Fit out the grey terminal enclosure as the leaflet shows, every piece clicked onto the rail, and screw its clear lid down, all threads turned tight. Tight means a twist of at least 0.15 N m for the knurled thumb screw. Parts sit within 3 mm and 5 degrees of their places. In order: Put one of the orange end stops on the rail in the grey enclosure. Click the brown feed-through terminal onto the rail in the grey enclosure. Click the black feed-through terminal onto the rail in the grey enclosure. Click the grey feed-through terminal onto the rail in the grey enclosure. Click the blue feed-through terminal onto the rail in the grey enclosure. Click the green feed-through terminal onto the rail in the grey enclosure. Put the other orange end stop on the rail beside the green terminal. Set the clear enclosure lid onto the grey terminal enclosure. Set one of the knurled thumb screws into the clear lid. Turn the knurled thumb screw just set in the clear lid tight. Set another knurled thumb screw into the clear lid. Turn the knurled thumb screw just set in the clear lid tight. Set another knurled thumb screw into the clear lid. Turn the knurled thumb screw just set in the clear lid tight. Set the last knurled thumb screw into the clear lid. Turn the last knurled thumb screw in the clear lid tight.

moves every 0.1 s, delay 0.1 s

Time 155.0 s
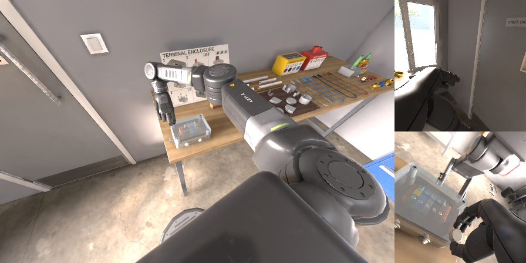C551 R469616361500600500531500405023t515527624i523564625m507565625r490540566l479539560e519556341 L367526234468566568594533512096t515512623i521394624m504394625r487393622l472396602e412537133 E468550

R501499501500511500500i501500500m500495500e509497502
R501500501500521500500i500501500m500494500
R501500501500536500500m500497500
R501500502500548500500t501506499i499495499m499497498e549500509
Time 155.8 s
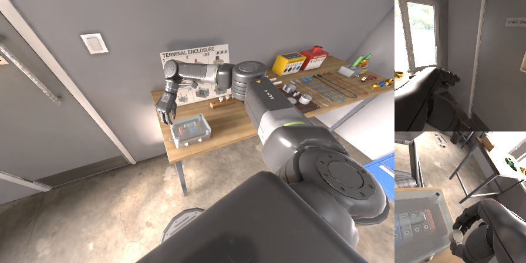C551 R469616361501600500446501416018t514528624i524561625m506560625r490540564l479539558e544555345 L367526234468566568594533512096t515512623i521394624m504394625r487393622l472396602e412537133 E468550

R501499501500553501500e546487495
R501499501500549501500r500500497l500500498
R502499501500543501500r500500497l500500498e523476495
R502500500500538500500
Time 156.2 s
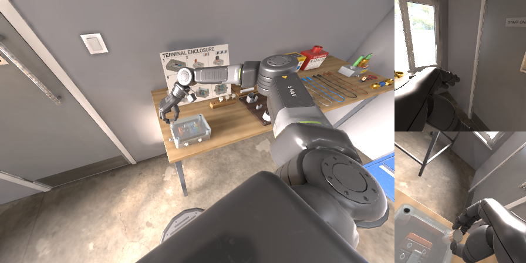C551 R469616361501600500403501475017t514528624i524560626m506560625r490540561l479539555e562549344 L367526234468566568594533512096t515512623i521394624m504394625r487393622l472396602e412537133 E468550

R501500500500533500500i498492497r500501497l500501498
R501500500500530500500
R502500500500528500500e499491499
R502500499500529499500i498491497r500501499l500501499
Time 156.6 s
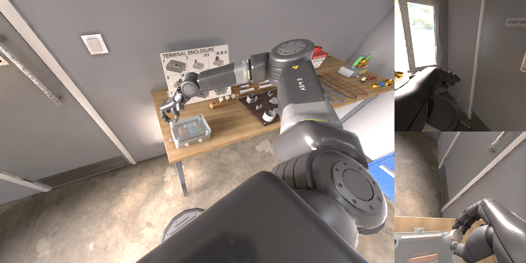C551 R469617362500600500403500524017t514528624i524561626m506560626r490541558l479540553e564540343 L367527234468566568594533512096t515512623i521394624m504394625r487393622l472396602e412537133 E468550

R502500499500533499500e498512502
R501500499501537499500
R502500500501544500500t504512497r499501499l500501499
R501500499501550500500e471506506
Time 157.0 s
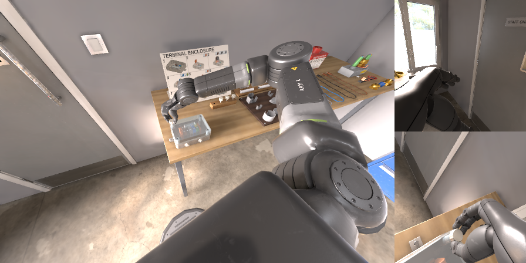C551 R470617361500600499423501564017t514529624i524561626m506560626r490542557l478541552e563543343 L367527234468566568594533512096t515512623i521394624m504394625r487393622l472396602e412537133 E468550

R501500499501554500500
R501500499501556499500e451502505
R501500499500556499500
R500499499500552499500e452499499
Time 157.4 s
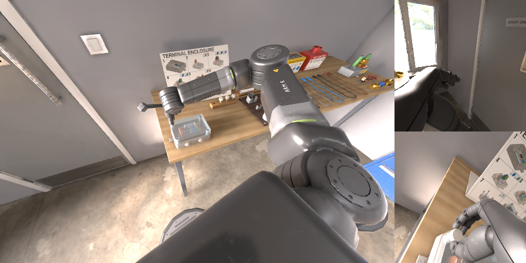C551 R470617362499600500487500599017t515528624i524561626m506560626r490542556l478542551e549545345 L367526234468566568594533512096t515512623i521394624m504394625r487393622l472396602e412537133 E468550

R500499499500534499500
hold
hold
hold
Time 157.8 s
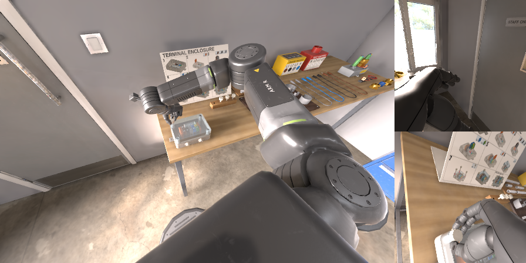C551 R470616361499600500536500593017t515528624i524561626m506560626r490542556l478542551e537544345 L367526234468566568594533512096t515512623i521394624m504394625r487393622l472396602e412537133 E468550

R500499500500498499500t501506499i499495499m500496499
R500499500500496499500t499500500i500499500m500500501
R500499500500489500500t500499500i500501500m500501500
R500500500500480500500t500498500i500501500m500502500
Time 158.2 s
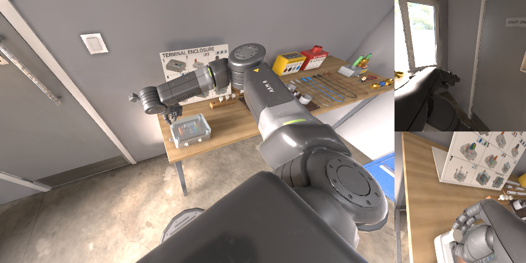C551 R470616361500600500534500594018t515528624i524562626m506560626r490542556l478542551e536544345 L367526234468566568594533512096t515512623i521394624m504394625r487393622l472396602e412537133 E468550

R500500501500465501500t500498500i500502500m500502499e530494501
R500500501500453501500t500497499i500502499m500502499 L501499501
R501499501500446500500t500497500i499506499m500508499r500500503l501498502e548496498
R501500500500445500500t500499500m500508499r500499504l500499503 Le500501500
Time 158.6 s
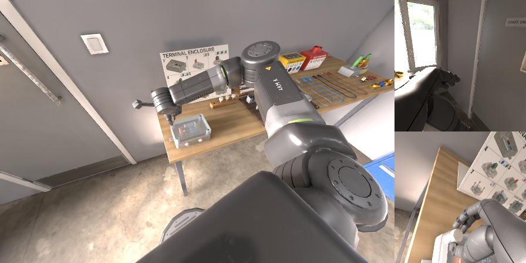C551 R470616362500600500489500599023t515525624i524564626m506563626r490542556l478542551e548543345 L367526234468566568594533512096t515512623i521394624m504394625r487393622l472396602e412537133 E468550

R501500501500449501500m500506500r501497504l501498506e536495494
R501502501499453500500i500501500m500501500r500499505l500500504e525489494
R499498502499458500500t500501500m500499500r500500504l500500502
R499499502499464501500m500498500r500500504l500500502
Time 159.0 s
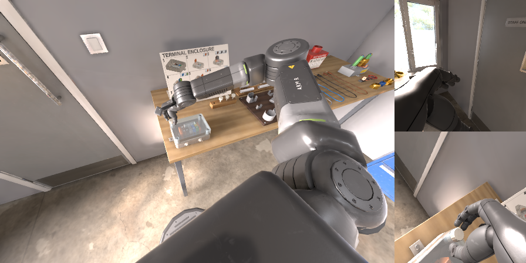C551 R470616361501600500425501566031t515524624i524569625m506571625r490540561l478540556e562540343 L367526234468566568594533512096t515512623i521394624m504394625r487393622l472396602e411537133 E468550

R500498502500469501500r500500502
R501499502500471501500r500500502e501501500
R500500501500471501500l501500501
R499500501500469500500
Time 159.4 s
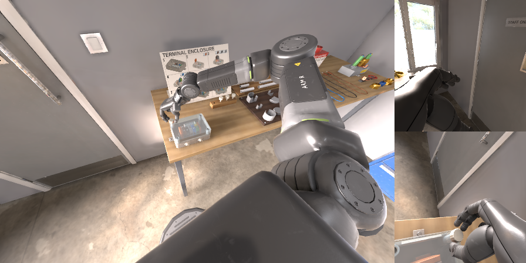C551 R470616361500600500403500525029t515525624i524569625m506569625r490540565l478540558e564539342 L367526234468566568594533512096t515512623i521394624m504394625r487393622l472396602e412537133 E468550

R500501500500465500500r500500501l501500501
R500500500500460500500l500499501e487522504
R500500500500454500500
R499499500500449501500
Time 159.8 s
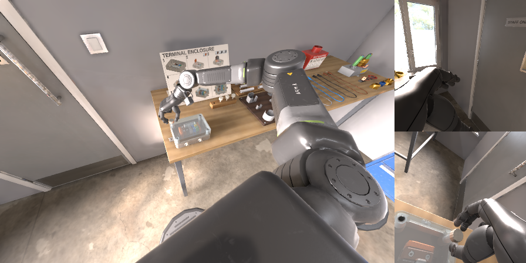C551 R469616361501600500403501477029t515525624i524569625m506569625r490540566l479540559e562548344 L367526234468566568594533512096t515512623i521394624m504394625r487393622l472396602e412537133 E468550

R500500499500446501500e454516505
R500500499500444500500
R500499499500444500500e440504498
R500500500500444500500
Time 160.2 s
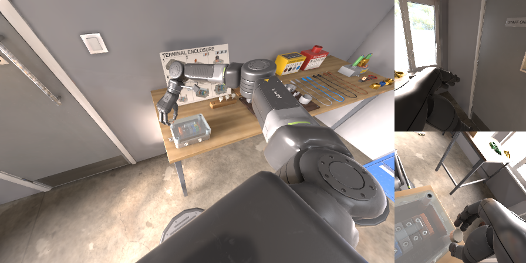C551 R469616361499600500445500417029t515525624i524569625m506569625r490540566l478539559e544554345 L367526234468566568594533512096t515512623i521394624m504394625r487393622l472396602e412537133 E468550

R501500500501443499500
R502500500501444499500e447498487
R502499501501444499500
R502498501501450499500
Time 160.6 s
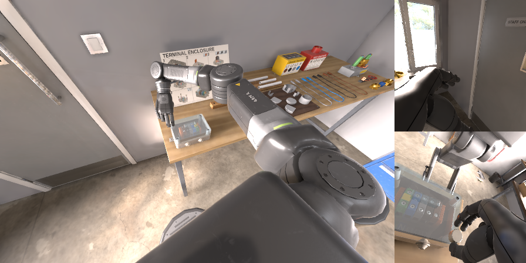C551 R469617360499600499521499402029t515525624i524569625m506569625r490540566l478539559e522556342 L367526234468566568594533512096t515512623i521394624m504394625r487393622l472396602e412537133 E468550

R502499501501470499500
hold
hold
R501500502501500500500
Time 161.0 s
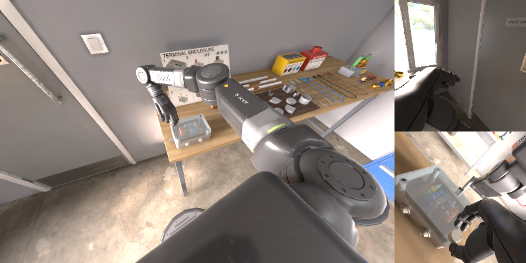C551 R470616361500600499562499422029t515525624i524569625m506569625r490540566l478539559e514555339 L367526234468566568594533512096t515512623i521394624m504394625r487393622l472396602e412537133 E468550

Rm500499500
Rt500504500i500496500m500495500
R501499500500502500500
Rt500504500i500496500m500495500
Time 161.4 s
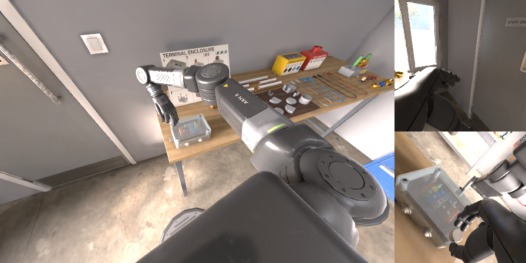C551 R470616361500600500562500422027t515525624i524568625m506567625r490540566l478539559e514555339 L367526234468566568594533512096t515512623i521394624m504394625r487393622l472396602e412537133 E468550

R502499500500503500500t500499500i500495500m500495500
R501500500m500495500
R501500500500503500500i500495500m500495500
R501500501500509500500t500502500i500499500m500499500
